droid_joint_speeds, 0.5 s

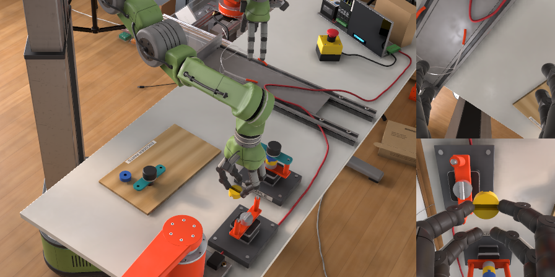R joints 53 14 39 45 138 122 -57, 381 -600 156, -1 1 -100, -78 62 1, 26, tips 18 -20 147, 18 22 146, -18 13 144, -18 -12 144. L joints -35 9 51 48 127 138 -107, 483 -89 227, 0 0 -100, 0 -100 0, 126, tips 18 74 147, 18 -74 147, -18 -74 147, -18 74 147. Torso joints 839. Base. Camera 135 -1581 1207, 12 73 -67, 99 -10 7

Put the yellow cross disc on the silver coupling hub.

[-0.02, 0.48, -0.52, -0.33, 0.26, -0.51, 0.23, 0.90, 0.000, -0.005, 0.001, 0.000, 0.009, 0.002, 0.000, 0.007, 0.000, 0.000, -0.008, 0.001, 0.00, -0.01, 0.01, 0.01, 0.00, 0.00, 0.00, 0.00, 0.000, 0.000, 0.000, 0.000, 0.000, 0.000, 0.000, 0.000, 0.000, 0.000, 0.000, 0.000, 0.000, 0.000, 0.000, 0.000]
